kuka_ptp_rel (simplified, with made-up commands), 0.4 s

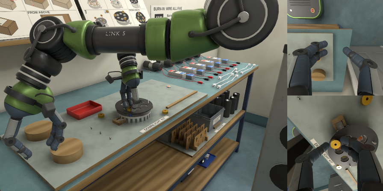R joints -33 12 65 31 -99 56, 390 46 79, 3 -2 -100, 92 -40 3, 26, tips 0 -22 145, 12 21 147, -12 21 147. L joints 28 -18 106 -36 -68 -115, 315 414 132, 0 0 -100, 8 100 0, 36, tips 0 27 145, 12 -26 147, -12 -26 146. Torso joints 834. Base. Camera -129 582 425, 60 -71 -38, -76 -65 0

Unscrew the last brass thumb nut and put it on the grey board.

R: PTP_REL {A1 -0.92, A2 -8.73, A3 10.49, A4 0.70, A5 29.90, A6 42.35}
R: GRIP(25.6)
L: PTP_REL {A1 -0.02, A2 0.04, A3 -0.05, A4 -0.01, A5 -0.02, A6 0.01}
L: GRIP(35.9)
